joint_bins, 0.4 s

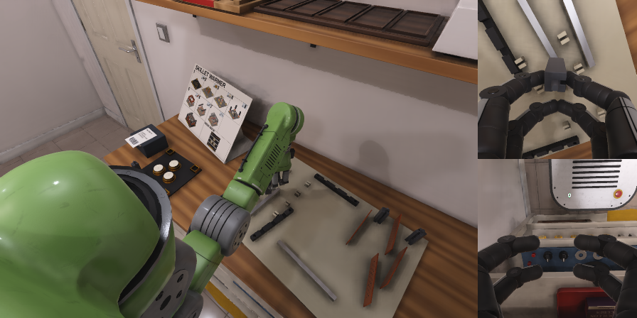R joints -5 -42 -5 134 147 104 62, 173 -190 767, 0 0 -100, 0 100 0, 34, tips 19 -25 130, 18 25 131, -18 25 131, -18 -25 130. L joints 8 -2 82 31 122 145 -13, 540 262 1001, 0 0 -100, 61 79 0, 15, tips 18 13 146, 18 -18 146, -18 -4 142, -18 6 143. Torso joints 752. Base. Head 39 46. Camera 94 51 1600, 54 44 -72, 63 -77 0

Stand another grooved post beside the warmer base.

128 128 127 127 129 126 129 68 128 128 128 128 128 128 128 128 128 128 128 128 170 126 129 128 129 126 120 0 128 128 128 128 128 128 128 128 128 128 128 128 130 128 128 128 128 128
